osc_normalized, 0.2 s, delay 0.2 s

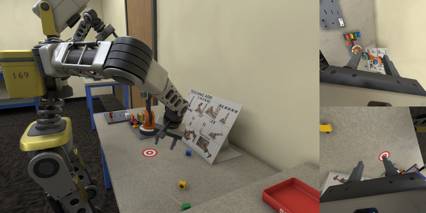R 401 -240 873, -3 42 -91, -80 53 28, 56. L 343 311 1264, 64 0 -77, 73 -33 61, 60. Base. Camera 114 -858 1242, 38 88 -29, 92 -40 -1

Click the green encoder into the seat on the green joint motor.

[-0.038, -0.322, -0.098, -0.255, -0.041, 0.201, -0.01, 0.000, 0.000, 0.000, 0.000, 0.000, 0.000, -0.09, 0.000, 0.000, 0.000]
